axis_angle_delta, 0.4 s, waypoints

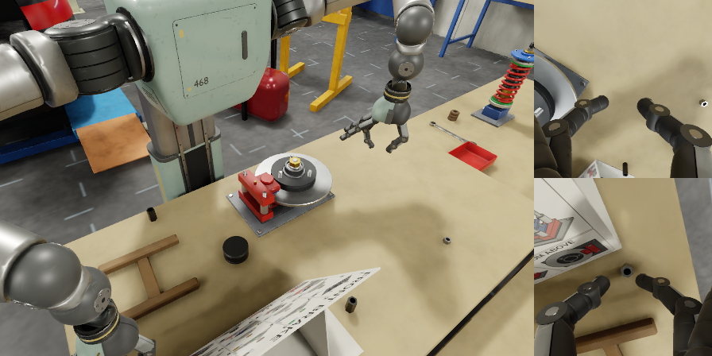R 372 -428 59, 7 -4 -100, -45 -89 1, 28, tips 0 -24 145, 23 101 131, 0 22 146, -23 100 131. L 377 342 194, 0 2 -100, 92 40 1, 31, tips 0 25 145, 23 -102 129, 0 -23 147, -23 -103 129. Base. Camera 686 -373 707, -54 50 -67, 67 74 1

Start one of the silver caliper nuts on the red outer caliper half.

right position: -0.6 -0.3 -1.4; rotation: 0.05 -0.03 1.00 6.6; gripper: 2.8; thumb: 0.0 0.0 0.0; index: 0.0 0.2 -0.2; middle: 0.0 0.0 0.1; ring: 0.0 0.3 -0.2
left position: 0.0 0.0 0.0; rotation: -0.98 -0.19 -0.03 0.1; gripper: 3.1; thumb: 0.0 0.0 0.0; index: 0.0 0.0 0.0; middle: 0.0 0.0 0.0; ring: 0.0 -0.1 0.0
base: 0.0 0.0 0.0
